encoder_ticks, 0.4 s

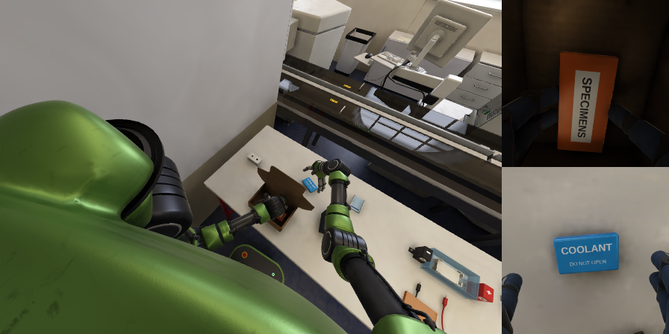R joints -13 27 58 32 -59 124, 649 -42 74, 0 0 -100, -53 -85 0, 126, tips 0 -75 146, 12 74 147, -12 74 147. L joints -32 -14 101 -18 -51 -151, 394 57 33, -1 0 -100, 99 -17 -1, 47, tips 0 31 145, 12 -33 147, -12 -33 147. Torso joints 840. Base. Camera 92 36 931, 45 27 -85, 52 -86 0
1903,2358,2704,2414,1381,3460,126,0,-75,146,12,74,147,-12,74,147,1684,1890,3202,1842,1463,332,47,0,31,145,12,-33,147,-12,-33,147,840,0,0,2048

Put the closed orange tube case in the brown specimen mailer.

1903,2357,2706,2414,1381,3460,126,0,-75,146,12,74,147,-12,74,147,1684,1880,3339,1866,1343,289,59,0,39,145,12,-40,147,-12,-40,147,840,0,0,2048
